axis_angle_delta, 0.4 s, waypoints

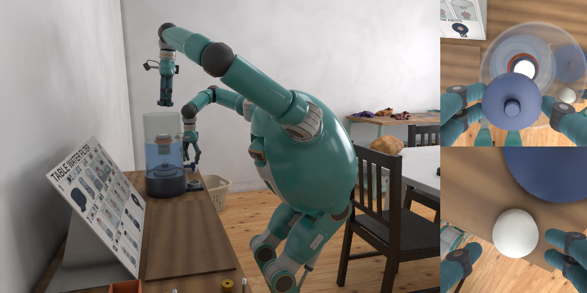R 393 -276 63, 0 0 -100, 53 -85 0, 63, tips 0 -41 146, 12 39 147, -12 39 147. L 503 -23 367, 12 -7 -99, 1 -100 7, 52, tips 0 34 145, 12 -34 146, -12 -35 146. Base. Camera 515 1054 438, -19 -95 -23, -98 20 -2

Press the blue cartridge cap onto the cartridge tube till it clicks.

right position: 0.0 0.0 0.0; rotation: 0.86 -0.51 0.06 0.1; gripper: 6.3; thumb: 0.0 0.0 0.0; index: 0.0 0.0 0.0; middle: 0.0 0.0 0.0
left position: 1.7 -3.3 -7.1; rotation: 0.47 0.88 0.00 5.5; gripper: 3.7; thumb: 0.0 -2.0 -0.5; index: 0.0 1.6 -0.3; middle: 0.0 1.6 -0.3
base: 0.0 0.0 0.0
